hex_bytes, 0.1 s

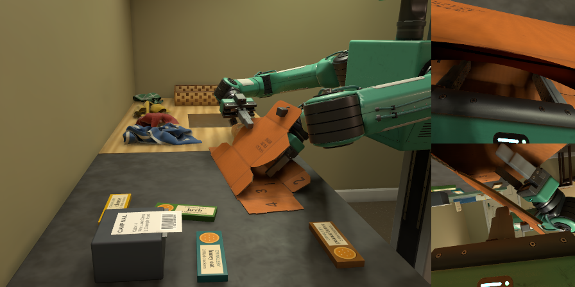R 105 260 1103, 32 37 -87, 94 1 35, 0. L 145 364 1016, -70 70 -14, -20 0 98, 103. Base. Camera 382, 0 28 96, 100 0 0

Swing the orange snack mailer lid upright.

78E72E7AD800800800FFF8008008008008008000F3800800800
